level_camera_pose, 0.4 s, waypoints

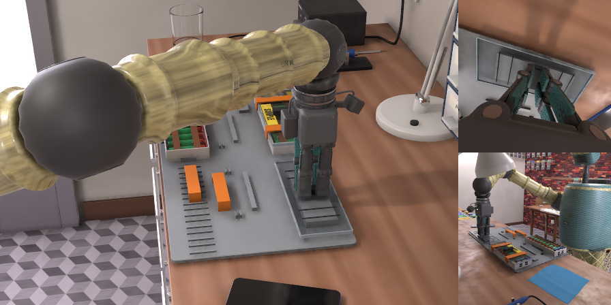R 119 671 1030, 1 100 0, 13 0 -99, 13. Camera 713, -1 51 86, 100 2 0
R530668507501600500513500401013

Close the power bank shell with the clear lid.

R528661510501600500513500401000
